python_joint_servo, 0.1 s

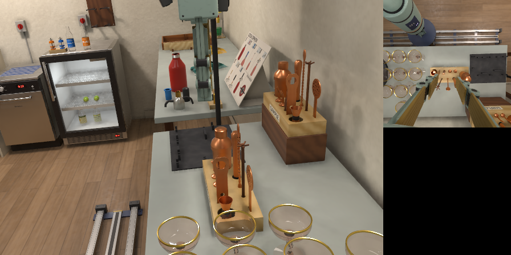R joints 4 15 97 0 67 -133, 692 -43 350, 0 0 -100, 77 64 0, 60. Torso joints 32. Camera 123 -583 613, 62 66 -43, 69 -71 -8
arm.servo_j([0.067, 0.262, 1.702, 0.003, 1.178, -2.327])
arm.gripper.move(0.060)
torso.move(0.032)

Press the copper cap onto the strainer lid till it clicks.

finish()
